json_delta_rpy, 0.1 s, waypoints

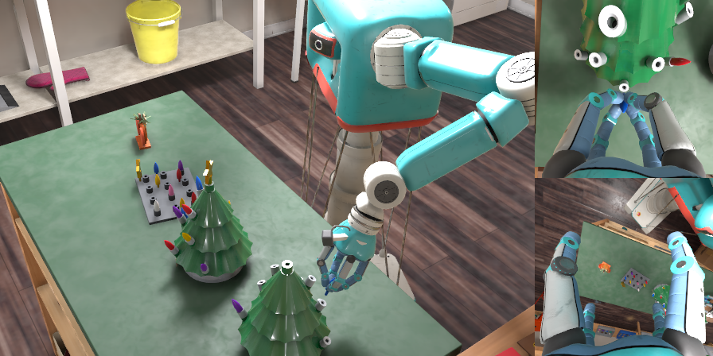R 340 -120 489, 0 0 -100, 1 100 0, 126, tips 0 -73 123, 72 0 123, 0 72 123, -72 0 123. L 259 616 99, 42 19 -89, 88 -33 35, 7, tips 0 9 123, 10 0 123, 0 -11 123, -10 0 123. Base. Camera 534 1375 970, -15 -77 -62, -98 18 1

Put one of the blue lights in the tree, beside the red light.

{"right": {"position": {"x": 0.2, "y": -0.5, "z": 0.7}, "rotation": {"roll": -0.1, "pitch": 0.0, "yaw": 0.5}}, "left": {"position": {"x": 0.4, "y": -0.1, "z": 0.2}, "grip": 0.00, "thumb": {"thumb_x": 0.0, "thumb_y": -11.2, "thumb_z": -6.4}, "index": {"index_x": -15.0, "index_y": -1.0, "index_z": -8.0}, "middle": {"middle_x": -2.0, "middle_y": 18.1, "middle_z": -10.1}, "ring": {"ring_x": 17.0, "ring_y": -1.0, "ring_z": -10.0}}}
